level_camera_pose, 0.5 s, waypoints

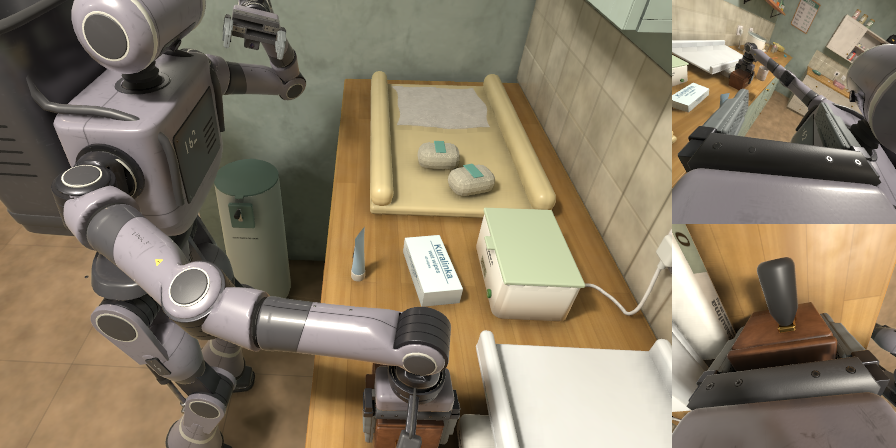R 100 670 338, 0 100 0, -100 0 2, 94. L -159 346 956, 12 7 -99, -95 -27 -13, 94. Camera 708, 0 65 76, 100 0 0
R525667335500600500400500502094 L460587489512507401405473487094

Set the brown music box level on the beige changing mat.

R525648336501600500400501500054 L462587488514509401405473484094
